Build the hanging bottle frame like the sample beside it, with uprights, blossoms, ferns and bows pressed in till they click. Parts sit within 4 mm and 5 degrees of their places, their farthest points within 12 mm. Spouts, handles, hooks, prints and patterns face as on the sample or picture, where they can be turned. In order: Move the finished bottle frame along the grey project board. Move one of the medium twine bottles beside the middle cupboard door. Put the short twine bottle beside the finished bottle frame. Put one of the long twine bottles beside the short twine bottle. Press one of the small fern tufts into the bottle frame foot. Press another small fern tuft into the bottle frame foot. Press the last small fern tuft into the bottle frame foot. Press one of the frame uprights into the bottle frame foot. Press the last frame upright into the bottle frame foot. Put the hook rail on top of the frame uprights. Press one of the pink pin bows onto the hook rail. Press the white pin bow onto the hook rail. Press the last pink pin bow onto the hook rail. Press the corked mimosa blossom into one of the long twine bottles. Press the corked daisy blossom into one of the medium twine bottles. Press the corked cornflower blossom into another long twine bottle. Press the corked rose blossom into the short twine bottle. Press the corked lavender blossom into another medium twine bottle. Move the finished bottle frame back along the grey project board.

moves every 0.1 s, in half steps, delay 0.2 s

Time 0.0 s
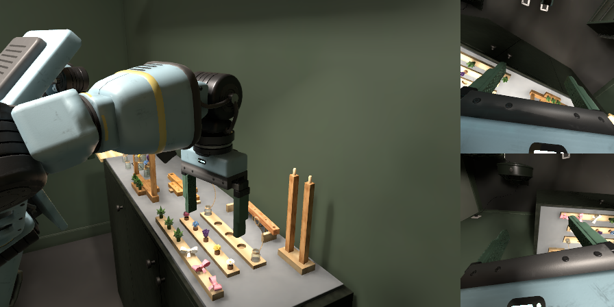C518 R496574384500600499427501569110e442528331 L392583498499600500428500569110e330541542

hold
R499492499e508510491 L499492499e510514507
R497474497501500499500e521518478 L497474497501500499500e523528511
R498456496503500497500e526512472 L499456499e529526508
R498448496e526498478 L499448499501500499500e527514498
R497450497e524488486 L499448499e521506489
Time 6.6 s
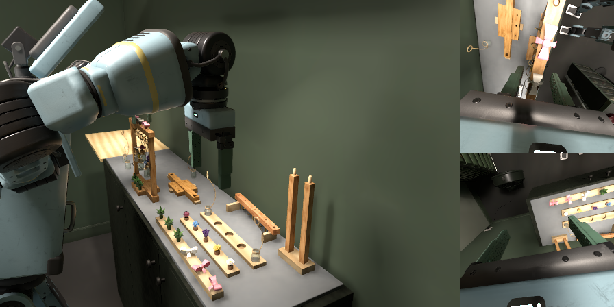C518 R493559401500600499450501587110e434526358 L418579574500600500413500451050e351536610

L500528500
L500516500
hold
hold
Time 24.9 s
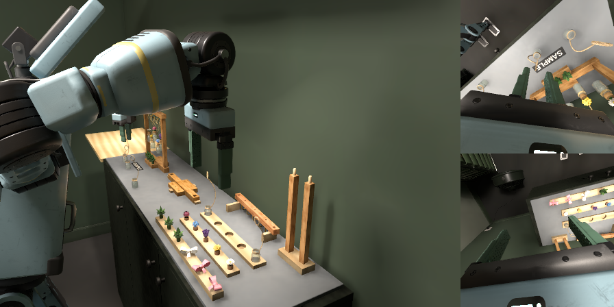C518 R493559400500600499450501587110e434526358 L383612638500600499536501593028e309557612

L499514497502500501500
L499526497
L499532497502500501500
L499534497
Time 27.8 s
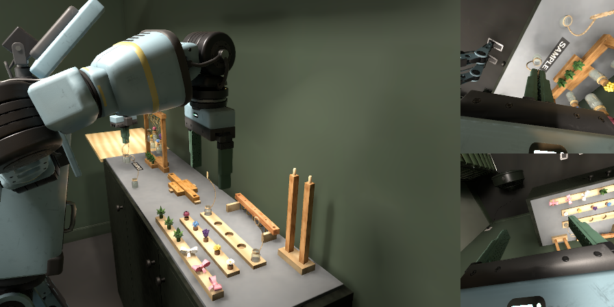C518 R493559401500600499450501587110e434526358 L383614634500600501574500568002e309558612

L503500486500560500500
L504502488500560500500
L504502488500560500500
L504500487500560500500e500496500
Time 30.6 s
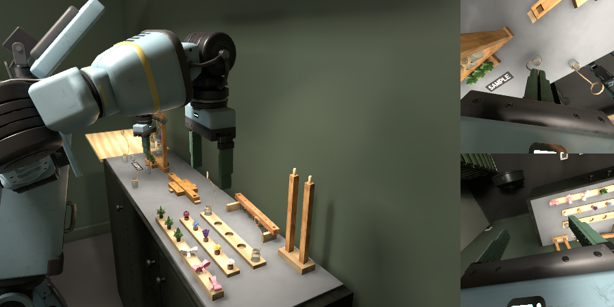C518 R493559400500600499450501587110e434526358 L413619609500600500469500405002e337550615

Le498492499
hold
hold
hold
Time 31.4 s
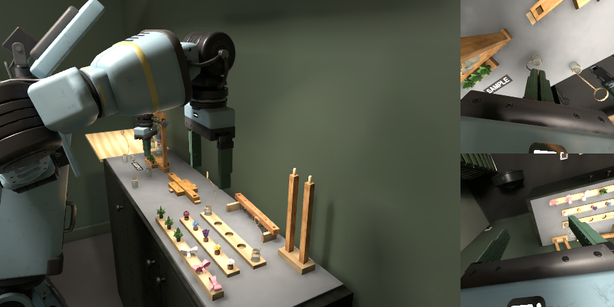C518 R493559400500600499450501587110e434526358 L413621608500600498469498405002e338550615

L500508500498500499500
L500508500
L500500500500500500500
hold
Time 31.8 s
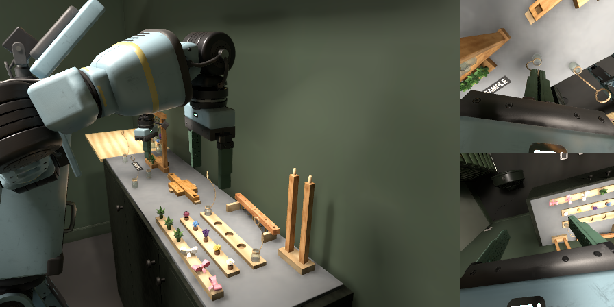C518 R493559400500600499450501587110e434526358 L413622609500600497469497405002e338551615

hold
hold
hold
hold
hold
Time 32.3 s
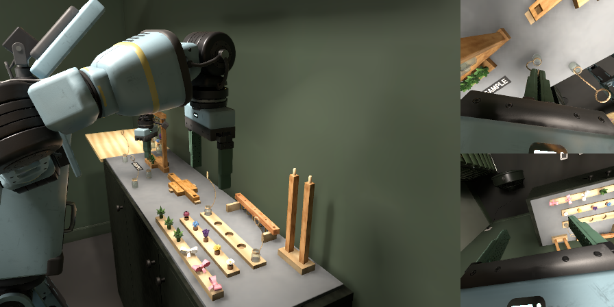C518 R493559400500600499450501587110e434527358 L413622608500600497469497405002e338551616

L500500500500500500519
hold
hold
hold
L500498500
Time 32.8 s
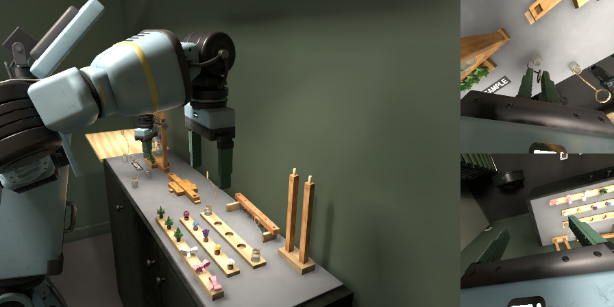C518 R493559401500600499450501587110e434526358 L413622608500600497469497405021e338551616

L500484500
L498466504500502500507
L488452514500510500500
L478448527500522500500
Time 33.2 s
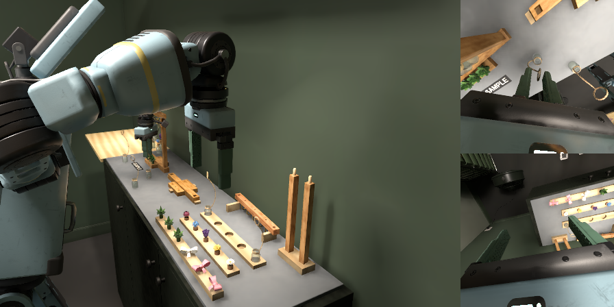C518 R493559401500600499450501587110e434526358 L413619609500600497468497405029e337550615

L463460549501538498500
L448476564501552498500
L442482572500558500500
L441484574500560500500
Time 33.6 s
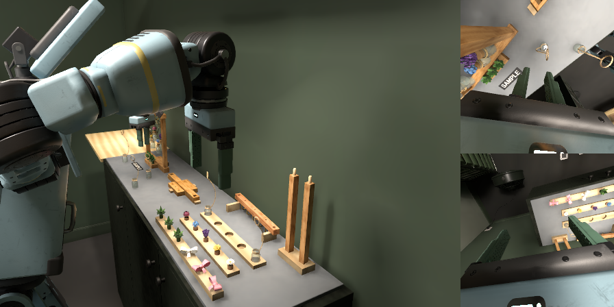C518 R493559400500600499450501587110e434527358 L405610619500600497444498417028e328550615

L441484574501562498500e458506495
L441482574503562499500
L441482574503562499500
L441484574503562499500
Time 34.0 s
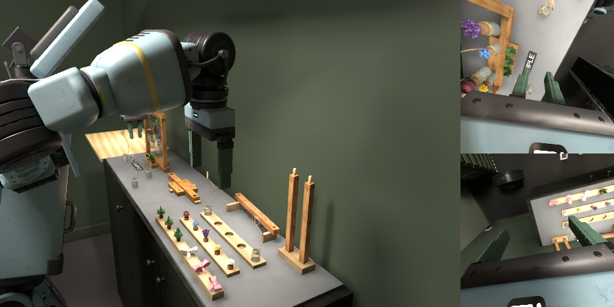C518 R493559400500600499450501587110e433526358 L393606635500600498413499451028e318552614

L441484574503562499500
L442484572500560500500
L448484566500556500500
L455488556503550499500
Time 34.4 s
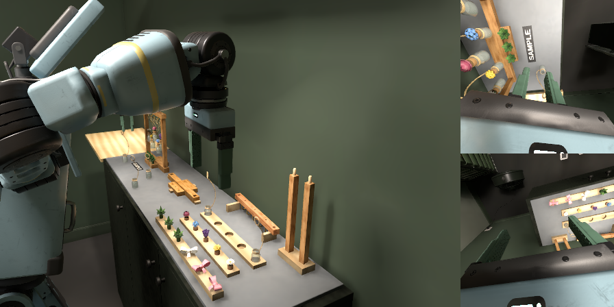C518 R493559401500600499450501587110e434526358 L380602651500600499400500495028e313555613

L466490541503536499500
L478494527502524501500
L491498513
L498500504500504500500
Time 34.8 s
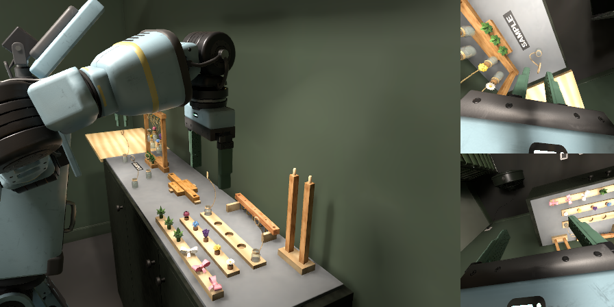C518 R493559401500600499450501587110e433526358 L372600661500600500403500523028e312555613

hold
hold
L501512498500496500500
L500524496502494501500
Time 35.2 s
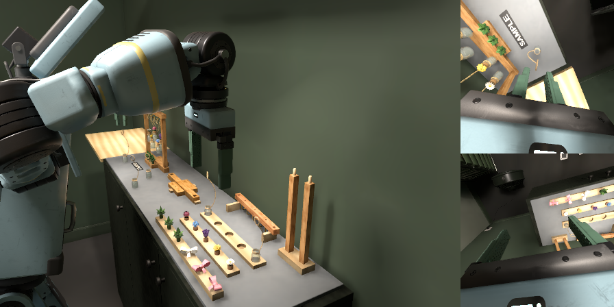C518 R493559401500600499450501587110e434526358 L372600661500600500403500525028e312555613

L501532494
L500532496500498500500
L499530497
L500526500
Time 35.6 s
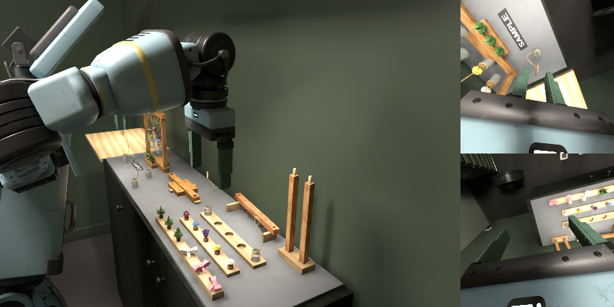C518 R493559400500600499450501587110e434526358 L372606660500600500402500522028e311557613

L500516500
hold
hold
L500498500500500500471
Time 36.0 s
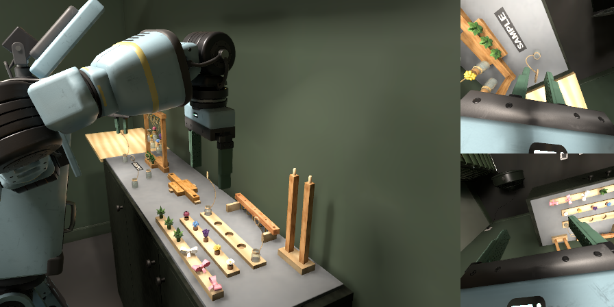C518 R493559401500600499450501587110e434526358 L372610660500600500402500522028e311558613

hold
hold
hold
hold
hold
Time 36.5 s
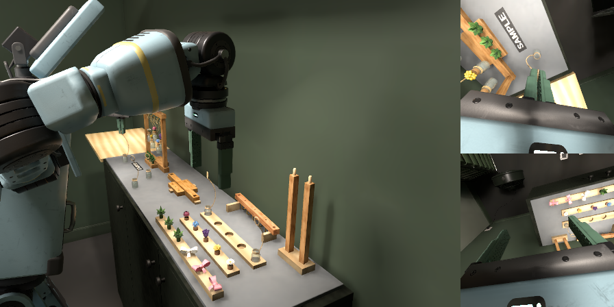C518 R493559401500600499450501587110e434526358 L372610660500600500402500522002e311558613

L500480500
L502462496500498500500
L509462482500486500500
L517472461500474500500
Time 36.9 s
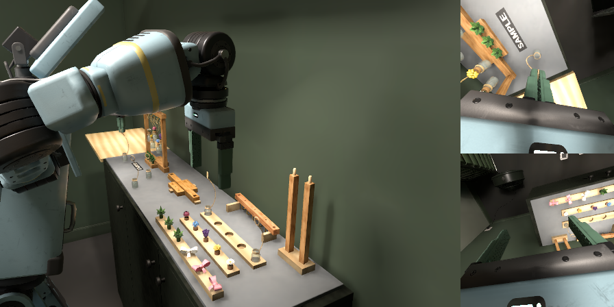C518 R493559401500600499450501587110e434526358 L372605660500600500402500521002e311557613

L526486437500458500500
L535498419500446500500
L537504411500440500500e494498499
L538504409498438499500e500492500
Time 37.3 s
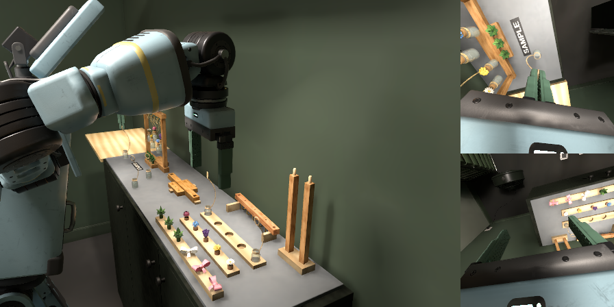C518 R493559401500600499450501587110e434526358 L378602647500600501400500492002e309557612

L539502408498436499500
L541504409498436499500
L540504410498436499500
L538504409500438500500
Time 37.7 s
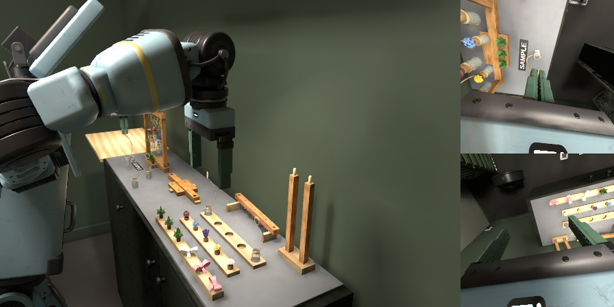C518 R493559400500600499450501587110e433526358 L386603627500600501415501447002e310556612

L538504409500438500500
L538504414498440499500e535474506
L533504429498450499500
L525508445500460500500
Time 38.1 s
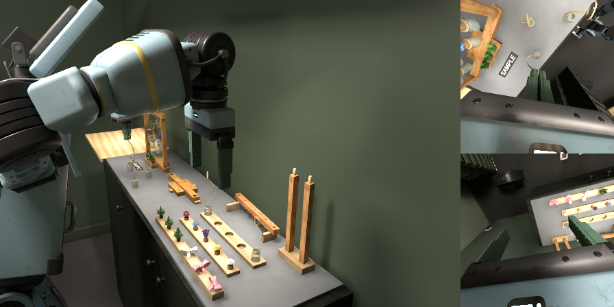C518 R493559401500600499450501587110e434526358 L394604607500600501448500415002e317552614

L514520467498476499500
L506526487498490499500
L501518498
L500506500
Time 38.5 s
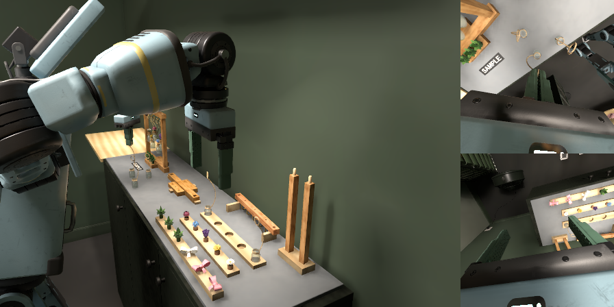C518 R493559400500600499450501587110e434526358 L397607599500600500465500406002e321550614

hold
hold
L498502499
L496504500497500501500
L496506500497502501500
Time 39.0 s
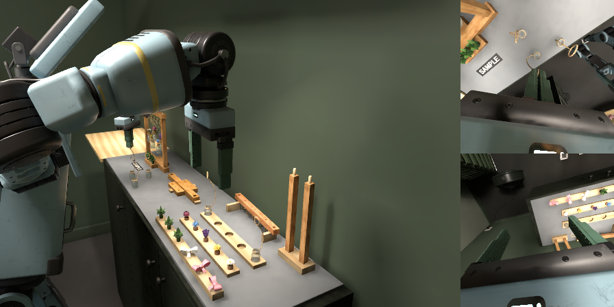C518 R493559400500600499450501587110e434526358 L397608599500600500466500406002e321551614

L498506499497502501500
L500508500
L500508500
L500500500
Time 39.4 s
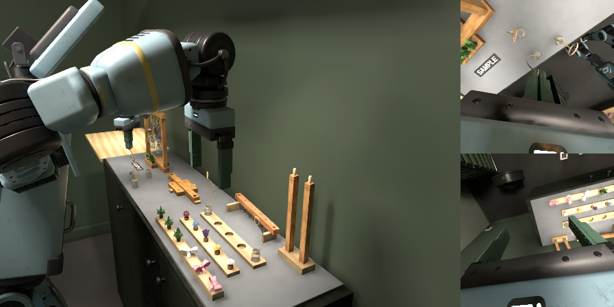C518 R493559401500600499450501587110e434526358 L397610599499600498465498406002e321551615

hold
hold
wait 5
L500500500500500500519
hold
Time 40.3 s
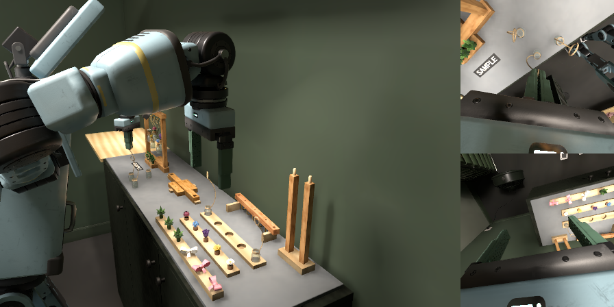C518 R493559401500600499450501587110e434526358 L397610599499600498465498406002e321551615

hold
hold
L500498500
L500484500
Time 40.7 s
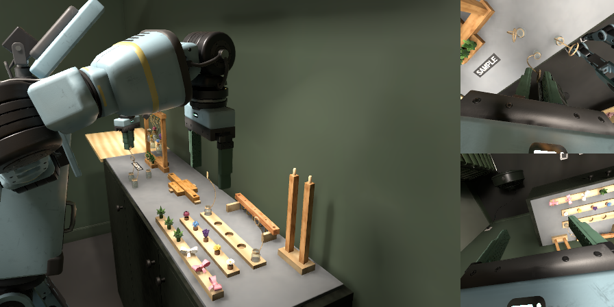C518 R493559401500600499450501587110e434526358 L397610599499600498465498406021e321551615

L498466499500500500529
L493446496
L487436494
L483446489
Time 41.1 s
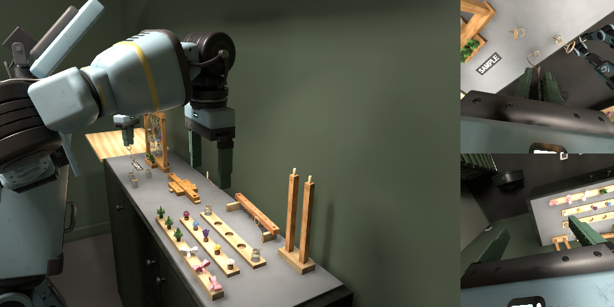C518 R493559401500600499450501587110e434526358 L396603599499600498465498406037e320550614

L482464487
L488482492
hold
hold
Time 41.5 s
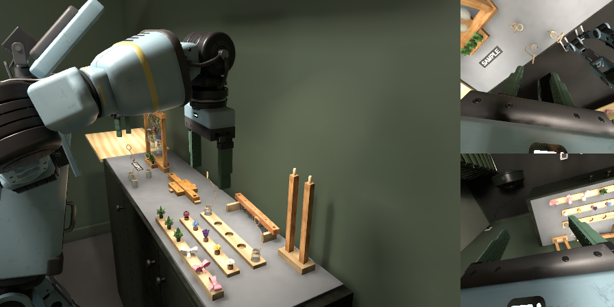C518 R493559400500600499450501587110e434526358 L393594597499600498465498406050e318549614

hold
B500503500
B500509500
B500515500
B500521500
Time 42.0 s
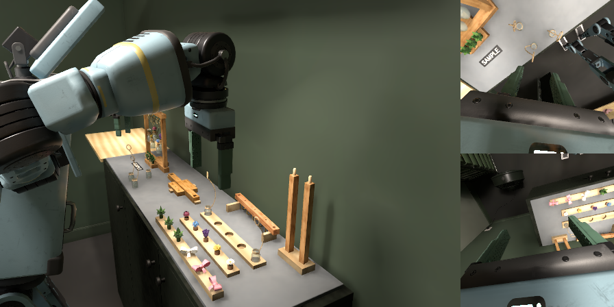C518 R493560401500600499450500587110e433526359 L392594598499600498465498406050e317549615

B501526500
B501530500
B501533499
B500534499
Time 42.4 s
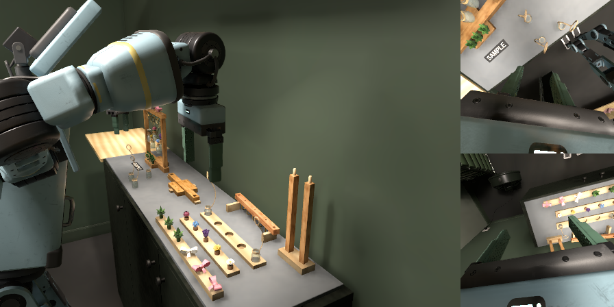C518 R487559411500600499450501587110e428526369 L387594608499600498465498406050e312549625

B500535500
B501534500
B501532500
B500529500
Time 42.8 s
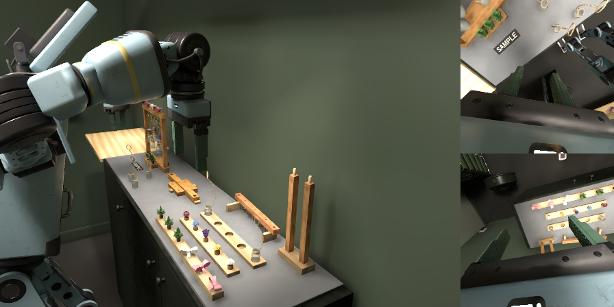C518 R479559425500600499451501587110e420526382 L379594621499600498465498406050e305549638

B500525500
B501520500
B501515500
B500509500
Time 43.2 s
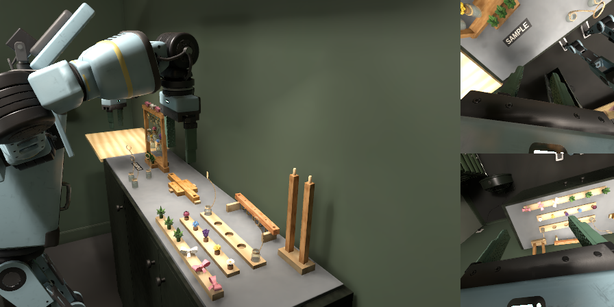C518 R474559435500600499451501587110e415526392 L374594631499600498465498406050e299549648

hold
hold
hold
hold
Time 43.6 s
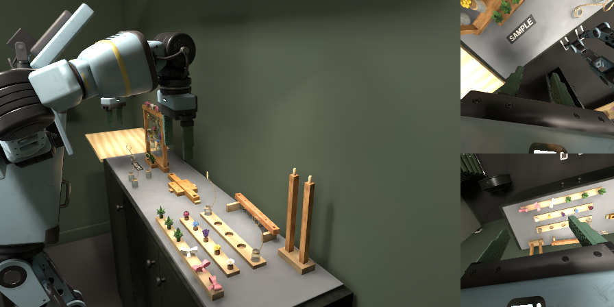C518 R473559437500600499451501587110e414526394 L373594633499600498465498406050e298549650

hold
hold
hold
hold
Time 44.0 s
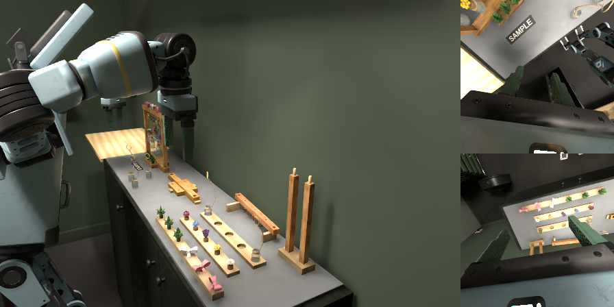C518 R473559437500600499451501587110e414526394 L373594633499600498465498406050e298549650

hold
R500506500
R501516498502496501500
R502528496504492502500
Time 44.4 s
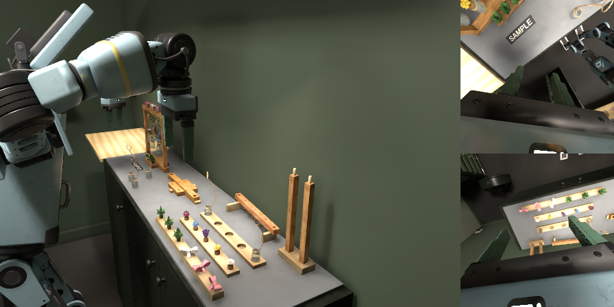C518 R473560436500600499451501587110e414527394 L373594633499600498465498406050e298549650

R504542495505490503500e503532486
R504556500508488502500e503538484
R504568506510482503500e506550483
R501578516512476503500
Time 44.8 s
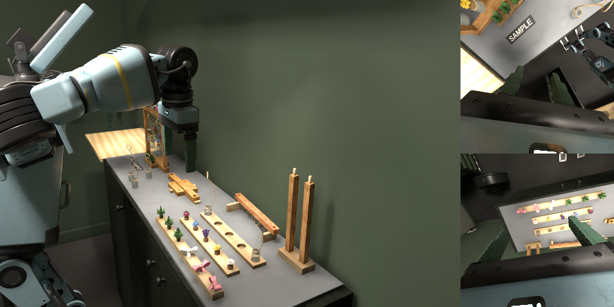C518 R474569436498600503444496583110e415534391 L373594633499600498465498406050e298549650

R500588527512472503500
R499590544514468503500e521574493
R495594560515462501500e530580502
R489594577516456499500e532576511
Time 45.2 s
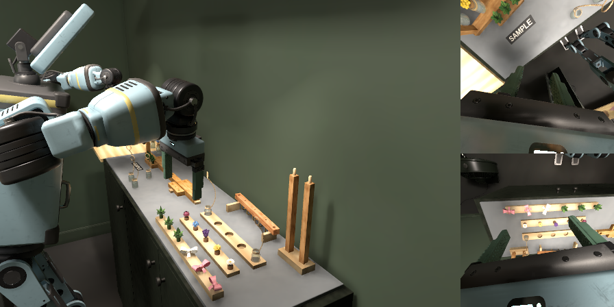C518 R474587441494599512429487569110e418548388 L373594633499600498465498406050e298549650

R484588592517452497500
R478578605516450495500e542570527
R471566613516446495500e547566536
R465554617517444493500e548558543
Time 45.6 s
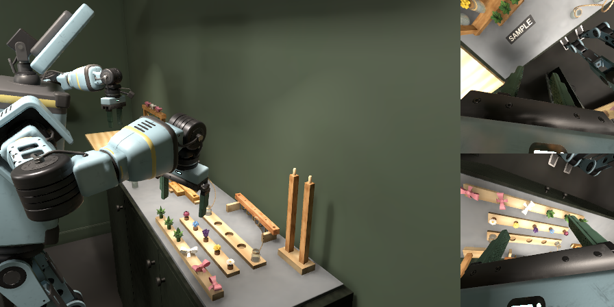C518 R471607461489597521409482537110e427565392 L373594633499600498465498406050e298549650

R459548616516444490500e546550547
R454536611515446487500e544536551
R450528602512450488500e543528552
R451518592512454488500e538520550
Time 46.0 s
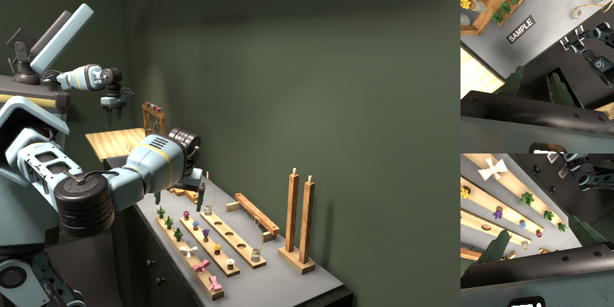C518 R462618486485595527401486494110e437576403 L373594633499600498465498406050e298549650

R452514579512458490500e533516547
R458510564509462491500e528508543
R465508549506470492500e523504536
R473504536505478494500e516504526
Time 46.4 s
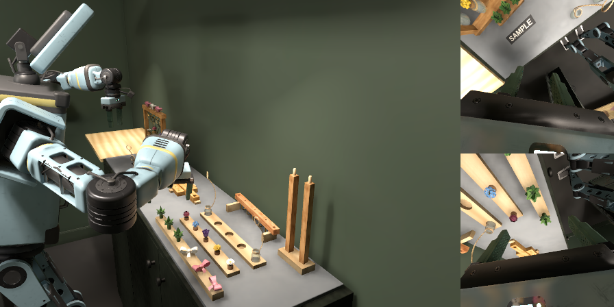C518 R452621503483594529408496461110e445579414 L373594633499600498465498406050e298549650

R483502521504486495500e508502515
R491502509e504500506
R496500503500498500500
R500500500
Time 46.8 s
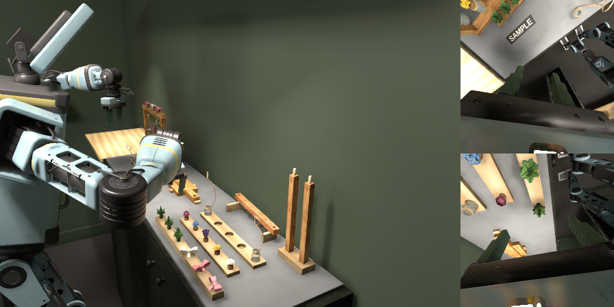C518 R448622509483594530413500451110e447580418 L373594633499600498465498406050e298549650

hold
hold
R501510498500500500460
R501520498501500498460
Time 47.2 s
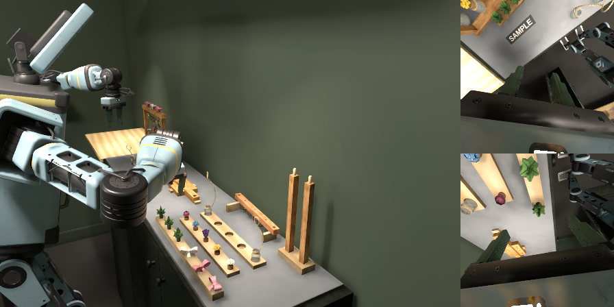C518 R448622509483594529413500450110e447580418 L373594633499600498465498406050e298549650

R500524500501502498460
R500520500500502500460
R500512500500500500466
hold
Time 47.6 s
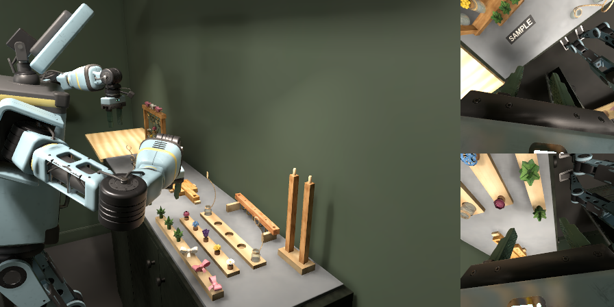C518 R448626509484594530413500451066e447581417 L373594633499600498465498406050e298549650

hold
hold
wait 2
R496516500
R491532500499500502500
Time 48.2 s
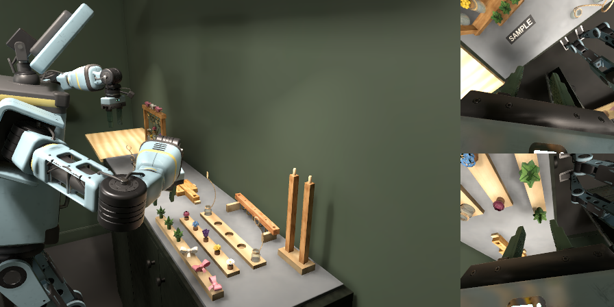C518 R448627509484594530413501451046e447581417 L373594633499600498465498406050e298549650

R487540503
R488542505
R490538506
R493530505
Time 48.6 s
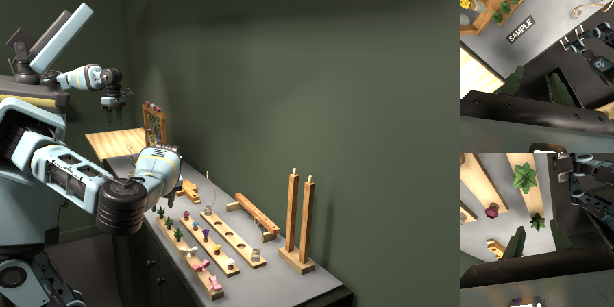C518 R446635509483594530413500451046e446585418 L373594633499600498465498406050e298549650

R497516505
hold
R500500500
R500500500500500500460
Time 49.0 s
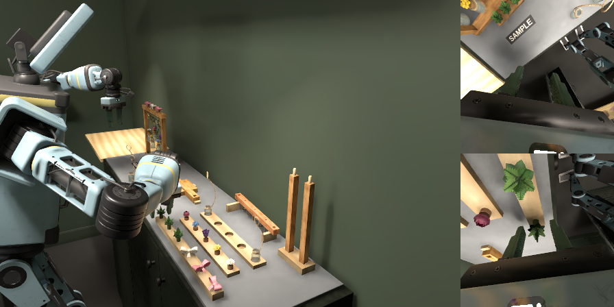C518 R445639510483594530413500451046e446587419 L373594633499600498465498406050e298549650

R500500500500500500460
R500500500500500500460
hold
hold
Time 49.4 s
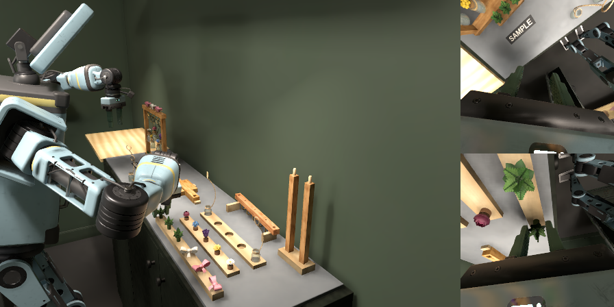C518 R445639510483594530413500451030e446587418 L373594633499600498465498406050e298549650

hold
R500488500
R500474500
R500462500
R499460502
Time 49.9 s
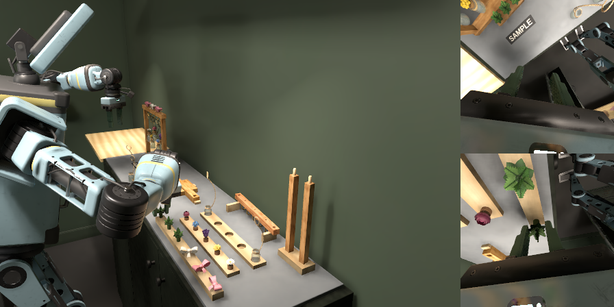C518 R445636510483594530413500451029e446586418 L373594633499600498465498406050e298549650

R500464518
R499470542
R497482574
R494494599502500501500
